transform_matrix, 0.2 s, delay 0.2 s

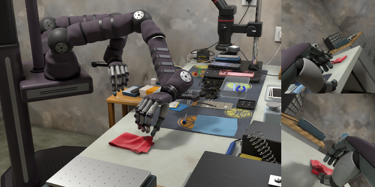R 243 -769 40, -52 -36 -77, -65 -42 63, 30, tips 15 20 140, 21 65 140, 4 64 140, -13 65 136, -28 68 121. L 225 -434 75, -17 -65 -74, 9 74 -67, 30, tips 15 -20 140, 21 -65 141, 4 -65 141, -13 -65 136, -27 -68 121. Camera -153 -1778 564, 32 88 -34, 94 -35 -3
right matrix: 0.550 -0.653 -0.520 0.243 -0.835 -0.416 -0.360 -0.769 0.019 0.632 -0.774 0.040; gripper: 0.030; thumb: 0.015 0.020 0.140; index: 0.021 0.065 0.140; middle: 0.004 0.064 0.140; ring: -0.013 0.065 0.136; little: -0.028 0.068 0.121
left matrix: -0.982 0.087 -0.168 0.225 0.177 0.738 -0.651 -0.434 0.067 -0.669 -0.740 0.075; gripper: 0.030; thumb: 0.015 -0.020 0.140; index: 0.021 -0.065 0.141; middle: 0.004 -0.065 0.141; ring: -0.013 -0.065 0.136; little: -0.027 -0.068 0.121

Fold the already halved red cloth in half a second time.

right matrix: 0.600 -0.732 -0.322 0.232 -0.800 -0.549 -0.242 -0.763 0.001 0.403 -0.915 0.058
left matrix: -0.982 0.087 -0.167 0.225 0.177 0.738 -0.651 -0.434 0.067 -0.669 -0.740 0.075; thumb: 0.015 -0.021 0.140
